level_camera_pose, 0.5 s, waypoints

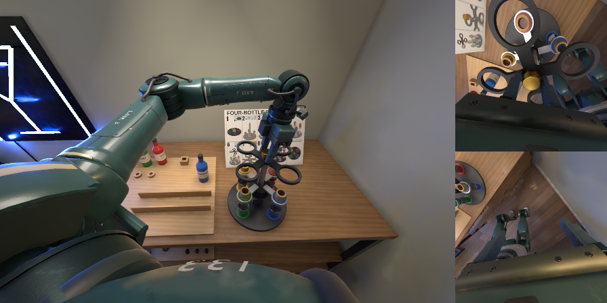R 381 136 19, 0 100 0, 87 0 -50, 110. L 123 318 364, -13 99 -3, 20 -1 -98, 37. Base. Head 30 40. Camera 596, 0 64 77, 100 0 0
R595534255500600500587500450110 L531579341487599497520499402037 B500500500 E500500

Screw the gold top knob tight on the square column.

L531579341488599494539499408050
